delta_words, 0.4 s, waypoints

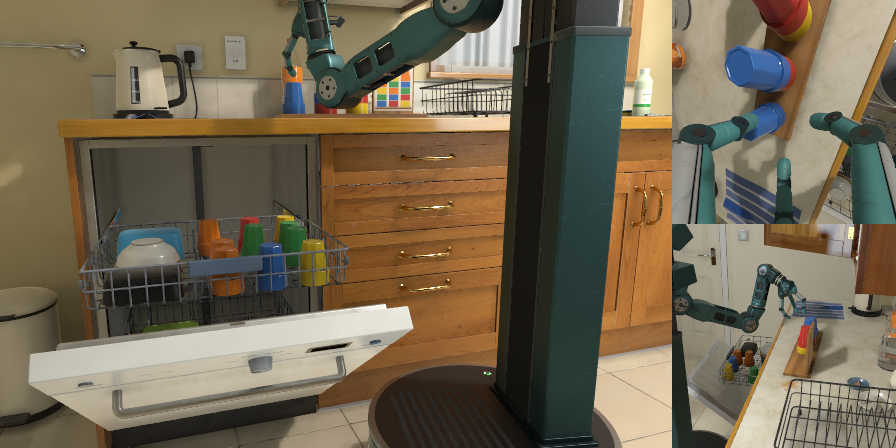R -74 -151 1429, -7 91 41, -6 41 -91, 69, tips 0 -43 152, 37 21 152, -37 21 153. Base. Camera 890, 0 19 98, 100 1 0

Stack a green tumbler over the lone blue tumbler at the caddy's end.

R left 2 down 83 near 125 tipaway 4 ccw 1 tipleft 6 open 1t500500500i501500500m500500500 B500500500
